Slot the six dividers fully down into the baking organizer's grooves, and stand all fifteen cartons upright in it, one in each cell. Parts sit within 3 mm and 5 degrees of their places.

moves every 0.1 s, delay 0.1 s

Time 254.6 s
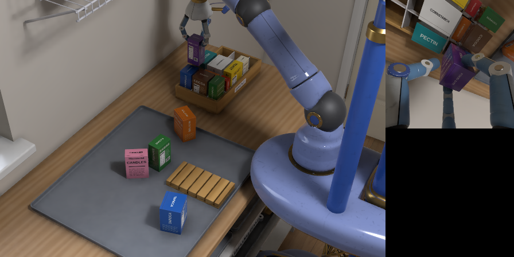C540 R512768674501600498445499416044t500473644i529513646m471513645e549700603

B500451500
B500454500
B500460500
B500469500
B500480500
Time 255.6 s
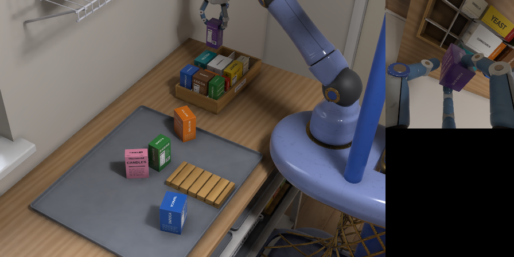C540 R527768700501600497445498416044t500473644i529513646m471513645e564700629

hold
hold
hold
hold
hold
R503503502
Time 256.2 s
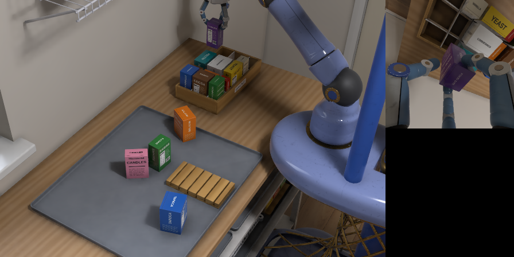C540 R528768700501600497445498416044t500473644i529513646m471513645e564700629

R505507503500501500500
R503515503
R501522501
R500526500
R500527500
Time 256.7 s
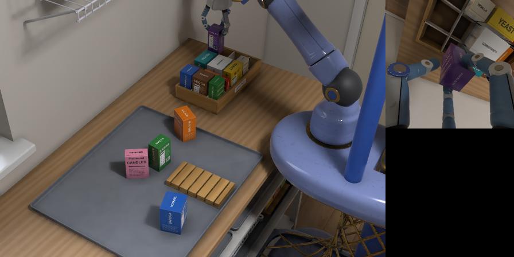C540 R529774701501600497445498417044t500473644i529513646m471513645e564701630

R500522500
R500516500
R500508500
hold
hold
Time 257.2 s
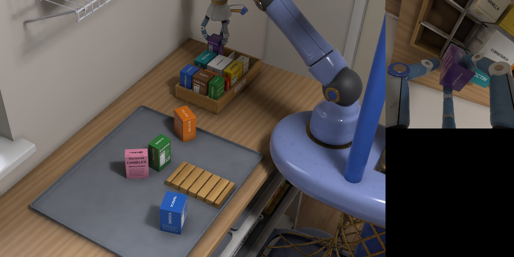C540 R529785701501600497445498417044t500473644i529513646m471513645e563704630

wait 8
R500500500
R500505500
R500512500
R500519500
R500522501i490498498
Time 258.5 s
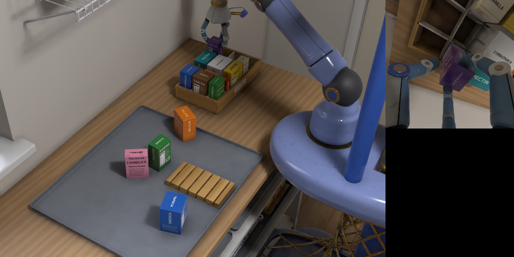C540 R529789701501600497445498417044t500473644i529513646m471513645e562705631

R501522502t500496501i494500499m506500499
R502519502t500489502i502505500m498505500
R501510501t500486502i507508501m493508501
Rt500489502i507507501m493508501
Rt500494501i506505501
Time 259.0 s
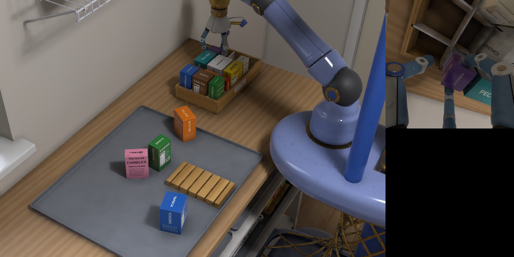C540 R529798702501600497445498417060t500461646i533519646m467518646e561708633

Ri503502500m498502500
Ri501500500
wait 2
R500490500
R500480499t500501500i499499500m501499500e501492495
R498476492500497501500e500487489
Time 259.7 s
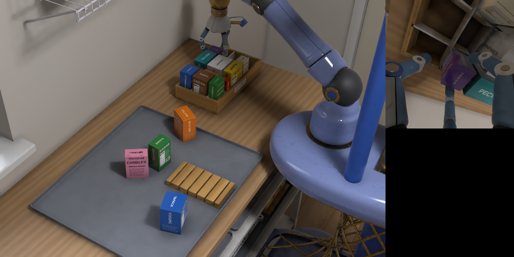C540 R529796702501600497445498417069t500458647i537521647m463521646e562708632

R494478483500494501500i499500500e500481484
R490484469500490500500
R486491457500486500500
R484496451500484500500
R484498450500484500500
